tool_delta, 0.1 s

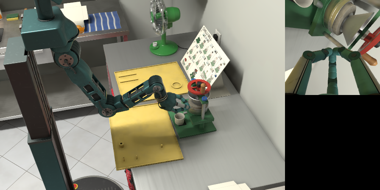R 176 1163 1281, 82 53 20, 51 -85 12, 0, tips 0 -9 152, 7 4 153, -6 3 153. Base. Camera 1356, -3 64 77, 100 4 0

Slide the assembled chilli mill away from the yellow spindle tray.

R500484510t500503499i496497497m504498497 B500500500
